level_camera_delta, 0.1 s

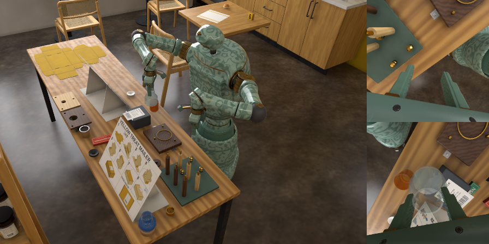R -149 1084 1540, 0 100 0, -16 0 -99, 47. L 109 1100 1232, 1 100 0, 33 0 94, 50. Base. Camera 1292, 3 65 76, 100 -4 0

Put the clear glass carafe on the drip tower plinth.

R520503458499520500494 L500500500500500500500 B500500500
